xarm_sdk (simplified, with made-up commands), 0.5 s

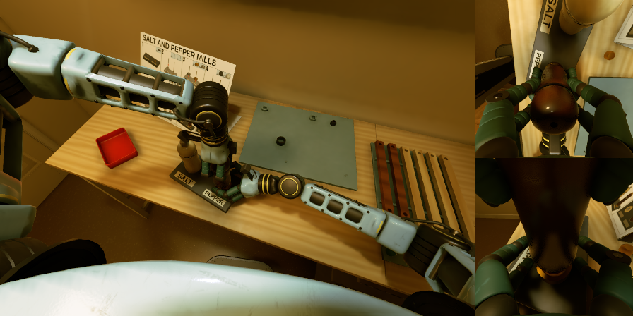R 376 93 53, 12 92 -38, 99 -13 0, 62, tips 19 -39 131, 19 39 131, -19 39 131, -19 -40 131. L 375 91 148, 0 0 -100, 99 -13 0, 35, tips 19 25 130, 19 -25 131, -19 -26 131, -19 27 131. Base. Camera 123 9 608, 53 7 -84, 13 -99 0
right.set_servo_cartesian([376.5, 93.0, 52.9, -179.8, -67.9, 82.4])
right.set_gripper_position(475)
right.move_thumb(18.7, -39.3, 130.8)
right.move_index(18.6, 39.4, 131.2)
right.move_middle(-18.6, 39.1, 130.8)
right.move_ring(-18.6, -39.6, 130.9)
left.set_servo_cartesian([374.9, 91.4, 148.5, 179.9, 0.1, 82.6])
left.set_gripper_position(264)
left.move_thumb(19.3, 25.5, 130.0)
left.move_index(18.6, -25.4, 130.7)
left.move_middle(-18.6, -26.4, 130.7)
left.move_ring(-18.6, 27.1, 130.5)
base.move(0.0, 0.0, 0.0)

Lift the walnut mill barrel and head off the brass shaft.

right.set_gripper_position(478)
right.move_thumb(18.7, -39.5, 130.6)
right.move_index(18.6, 39.3, 131.2)
right.move_middle(-18.6, 39.2, 130.8)
right.move_ring(-18.6, -39.3, 130.9)
left.set_servo_cartesian([375.3, 91.4, 163.7, 179.9, 0.0, 82.5])
left.set_gripper_position(150)
left.move_thumb(18.9, 13.6, 127.0)
left.move_index(18.6, -4.3, 123.6)
left.move_middle(-18.6, -4.3, 122.7)
left.move_ring(-18.6, 4.3, 122.7)
base.move(-0.1, 0.1, 0.0)
